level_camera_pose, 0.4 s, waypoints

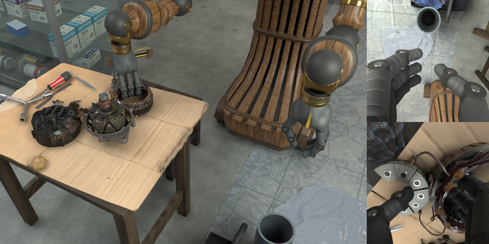R -199 718 948, -1 100 1, 39 1 -92, 36, tips 0 -29 144, 23 32 146, 0 25 146, -23 31 146. L 288 665 631, 0 100 0, -88 0 48, 18, tips 0 19 145, 23 -17 146, 0 -17 146, -23 -17 146. Camera 1242, -1 68 74, 100 2 0
R450680487499600501539501408036t500500500i500500500m500500500r500500500 L572666408500600500412500548018t500500500i500500500m500500500r500500500

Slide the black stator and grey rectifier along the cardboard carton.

R474680474500600500494500400021t500519494i500489498m500490498r500490498 Lt500501500
